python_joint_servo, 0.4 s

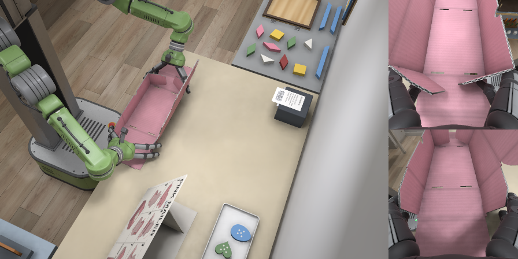R joints 21 24 26 17 83 -111 5, 531 -176 27, -1 79 -62, 100 1 0, 126, tips 18 -96 131, 18 97 132, -18 97 132, -18 -97 132. L joints 9 2 50 24 72 -102 17, 527 105 27, 1 -65 -76, -100 -2 0, 126, tips 18 92 136, 18 -98 133, -18 -61 144, -18 57 144. Torso joints 783. Base. Camera 971 -721 1179, -19 50 -85, 92 39 2
right.servo_j([0.370, 0.415, 0.460, 0.290, 1.453, -1.946, 0.085])
right.gripper.move(0.126)
right.move_thumb(0.018, -0.096, 0.131)
right.move_index(0.018, 0.097, 0.132)
right.move_middle(-0.018, 0.097, 0.132)
right.move_ring(-0.018, -0.097, 0.132)
left.servo_j([0.157, 0.043, 0.867, 0.417, 1.252, -1.776, 0.292])
left.gripper.move(0.126)
left.move_thumb(0.018, 0.092, 0.136)
left.move_index(0.018, -0.098, 0.133)
left.move_middle(-0.018, -0.061, 0.144)
left.move_ring(-0.018, 0.057, 0.144)
torso.move(0.783)
base.move(0.000, 0.000, 0.000)

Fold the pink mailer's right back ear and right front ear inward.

right.servo_j([0.380, 0.392, 0.486, 0.292, 1.460, -1.964, 0.094])
right.move_thumb(0.018, -0.084, 0.141)
right.move_index(0.018, 0.097, 0.133)
right.move_middle(-0.018, 0.085, 0.140)
right.move_ring(-0.018, -0.085, 0.140)
left.servo_j([0.147, 0.062, 0.837, 0.404, 1.237, -1.759, 0.287])
left.move_thumb(0.018, 0.090, 0.138)
left.move_index(0.018, -0.094, 0.136)
left.move_middle(-0.018, -0.066, 0.144)
left.move_ring(-0.018, 0.054, 0.145)
